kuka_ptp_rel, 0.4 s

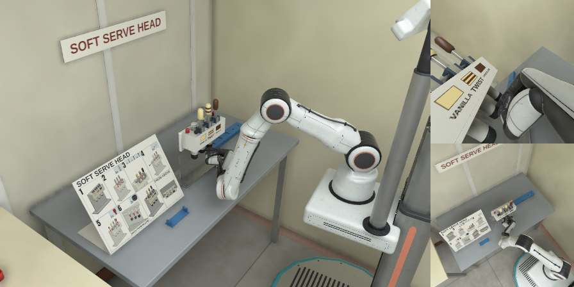R joints -22 58 106 107 -99 101, 708 -19 126, 96 -27 -9, -27 -96 0, 0, tips 30 63 114, 24 69 177, 9 62 106, -14 57 94, -31 55 85. Torso joints 528. Base. Camera -67 1296 1128, 41 -74 -53, -87 -50 1

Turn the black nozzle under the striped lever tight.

PTP_REL {A1 0.31, A2 0.10, A3 -0.30, A4 -0.34, A5 0.16, A6 -0.23}
SET_base({forward 0.5, left 0.0, turn_left -0.01})
